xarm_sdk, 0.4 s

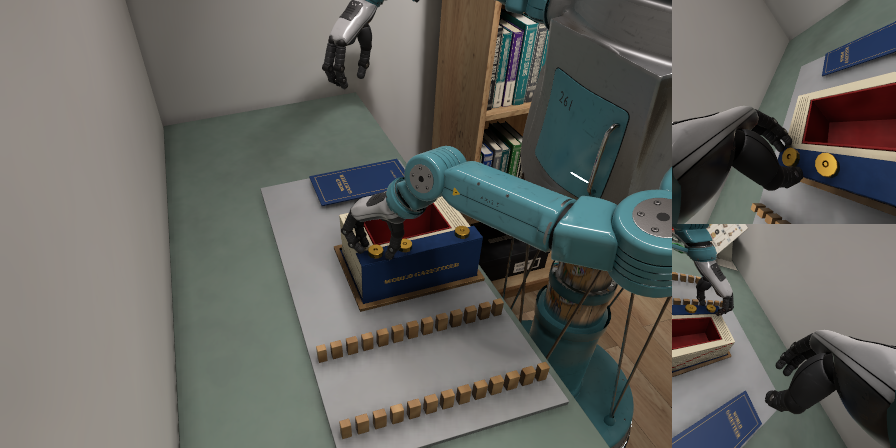R 479 -241 312, 0 0 -100, 91 41 0, 35, tips 15 22 124, 24 72 126, 6 72 125. L 534 54 129, 0 0 -100, -70 71 1, 36, tips 15 -21 124, 24 -72 125, 6 -72 125. Base. Camera 756 698 748, -18 -75 -64, -96 28 -5
right.set_servo_cartesian([479.0, -241.4, 311.9, 179.9, -0.2, 114.3])
right.set_gripper_position(311)
right.move_thumb(14.8, 21.8, 124.2)
right.move_index(23.7, 72.2, 125.7)
right.move_middle(6.2, 71.7, 125.5)
left.set_servo_cartesian([533.6, 53.7, 128.9, 179.7, -0.1, -135.5])
left.set_gripper_position(319)
left.move_thumb(15.2, -21.2, 124.0)
left.move_index(24.0, -72.0, 125.2)
left.move_middle(5.9, -72.4, 125.1)
base.move(0.0, 0.0, 0.0)

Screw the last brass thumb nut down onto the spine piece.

right.set_servo_cartesian([478.9, -241.4, 311.7, 179.9, -0.2, 114.3])
right.set_gripper_position(309)
right.move_thumb(14.2, 21.9, 124.1)
right.move_index(24.4, 72.4, 125.7)
right.move_middle(6.2, 71.8, 125.4)
left.set_servo_cartesian([534.4, 52.6, 128.8, 179.5, -0.1, -91.4])
left.set_gripper_position(317)
left.move_thumb(15.2, -21.1, 124.1)
left.move_index(24.0, -72.1, 125.4)
left.move_middle(5.9, -72.6, 125.0)
